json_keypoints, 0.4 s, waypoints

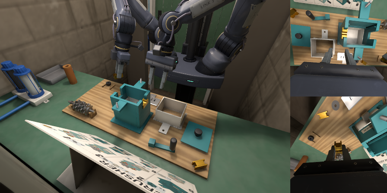R 451 -250 170, 22 -17 -96, 62 78 0, 21. L 478 -35 193, 24 -8 -97, -2 -100 8, 40. Camera 917 147 513, -68 -37 -63, -46 89 -2
{"right": {"points": [424.4, -229.4, 285.1, 438.1, -266.6, 170.0, 463.7, -234.2, 170.0]}, "left": {"points": [449.4, -25.5, 309.5, 477.4, -65.4, 195.8, 478.7, -5.4, 191.0]}}

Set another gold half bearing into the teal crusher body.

{"right": {"points": [482.0, -194.8, 312.9, 517.6, -210.3, 198.9, 521.1, -190.2, 199.1]}, "left": {"points": [375.0, 19.8, 265.2, 408.8, -29.5, 156.9, 411.5, 29.9, 147.4]}}
